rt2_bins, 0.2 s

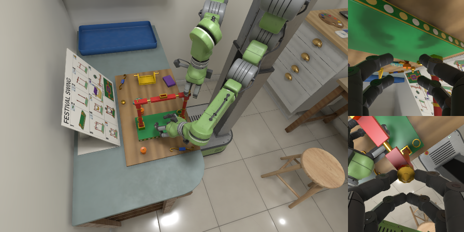R 337 241 259, 0 1 -100, -57 -82 -1, 19, tips 19 -17 146, 18 18 146, -18 6 142, -18 -6 142. L 462 265 86, 37 -64 -67, 86 50 0, 36, tips 18 26 147, 18 -26 146, -18 -26 146, -18 26 146. Base. Camera 579 673 813, -21 -51 -84, -96 27 8

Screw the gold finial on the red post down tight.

0 132 132 128 127 128 41 247 128 128 128 128 128 128 128 128 128 128 128 128 128 128 128 128 128 128 181 128 128 128 128 128 128 128 128 128 128 128 128 128 128 128
